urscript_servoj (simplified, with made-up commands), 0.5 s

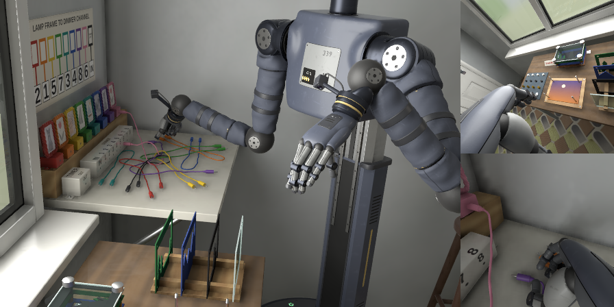R joints 0 3 66 103 -25 -67 80, 210 -691 29, 36 -35 -86, -69 -72 0, 8, tips 17 31 107, 18 64 108, 6 43 74, -10 41 65, -21 39 59. L joints 17 45 2 139 45 -107 33, 423 292 260, 0 0 -100, -100 0 0, 96, tips 15 12 123, 21 -106 124, 4 -106 125, -13 -107 122, -28 -104 102. Torso joints 754. Base. Camera 1150 934 646, -59 -74 -34, -79 61 5
right: servoj([-0.0076, 0.0568, 1.1488, 1.7925, -0.4333, -1.1685, 1.4047])
right: rq_move(235)
right: set_thumb([0.017, 0.031, 0.107])
right: set_index([0.018, 0.064, 0.108])
right: set_middle([0.006, 0.043, 0.074])
right: set_ring([-0.010, 0.041, 0.065])
right: set_little([-0.021, 0.039, 0.059])
left: servoj([0.2990, 0.7787, 0.0314, 2.4291, 0.7798, -1.8737, 0.5726])
left: rq_move(0)
left: set_thumb([0.015, 0.012, 0.123])
left: set_index([0.021, -0.106, 0.124])
left: set_middle([0.004, -0.106, 0.125])
left: set_ring([-0.013, -0.107, 0.122])
left: set_little([-0.028, -0.104, 0.102])
set_torso([0.754])
set_base([0.000, 0.000, 0.0000])

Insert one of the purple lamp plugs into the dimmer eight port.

right: servoj([-0.0225, 0.0560, 1.1536, 1.8105, -0.4052, -1.1718, 1.3823])
right: set_index([0.018, 0.063, 0.108])
right: set_middle([0.006, 0.043, 0.073])
right: set_ring([-0.010, 0.040, 0.066])
right: set_little([-0.022, 0.039, 0.059])
left: servoj([0.2991, 0.7786, 0.0317, 2.4300, 0.7799, -1.8742, 0.5731])
set_base([0.000, 0.000, 0.0004])
